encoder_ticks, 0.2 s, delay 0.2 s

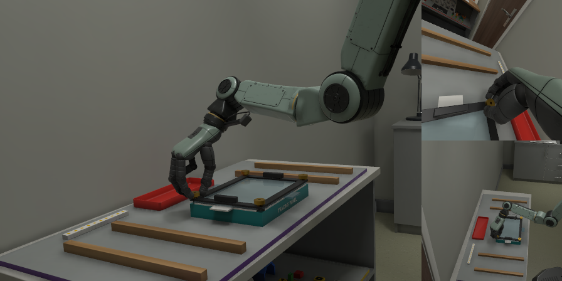R joints 38 17 80 35 -83 -69, 577 -221 78, 1 -1 -100, 85 52 0, 16, tips 21 39 148, 31 73 149, 9 74 150, -13 51 67. Torso joints 742. Base. Camera 276 878 370, 22 -96 -15, -97 -22 -6
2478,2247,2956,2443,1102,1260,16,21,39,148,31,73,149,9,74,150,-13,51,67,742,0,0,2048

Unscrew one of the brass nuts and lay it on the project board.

2470,2402,2708,2464,930,883,1,19,53,143,29,66,147,8,65,147,-13,51,68,742,0,0,2048
